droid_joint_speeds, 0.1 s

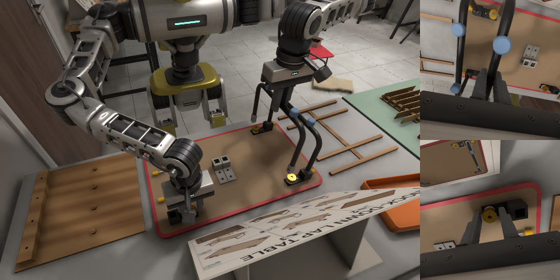R joints 77 21 -89 71 80 -83 46, 525 -103 41, 0 0 -100, 7 -100 0, 33. L joints 108 47 -96 113 -76 92 -112, 396 175 217, 0 0 -100, 6 -100 0, 13. Torso joints 376. Base. Camera 813 -124 591, -67 17 -72, 27 96 -2

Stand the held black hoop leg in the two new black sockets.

[0.01, -0.01, -0.04, -0.01, 0.02, 0.03, -2.06, 0.70, 0.00, 0.00, 0.00, 0.00, 0.00, 0.00, 0.00, 1.00, 0.000, 0.000, 0.000, 0.00]
